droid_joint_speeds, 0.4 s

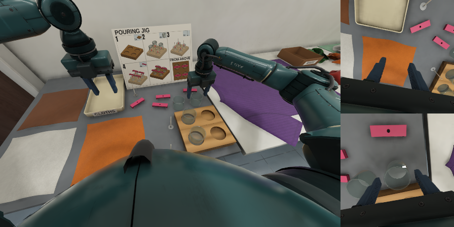R joints 74 45 -73 94 -101 96 -134, 494 -231 62, 0 0 -100, 1 -100 0, 77. L joints 108 37 -96 100 104 -92 62, 453 144 187, 0 0 -100, 0 -100 0, 51. Torso joints 305. Base. Head -12 52. Camera 103 -15 447, 61 -12 -78, -20 -98 0

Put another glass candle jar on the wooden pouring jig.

[-0.11, 0.00, -0.05, -0.02, -0.08, -0.13, -0.01, 0.30, 0.00, 0.00, 0.00, 0.00, 0.00, 0.00, 0.00, 0.53, 0.000, 0.000, 0.000, 0.000, 0.00, 0.00]
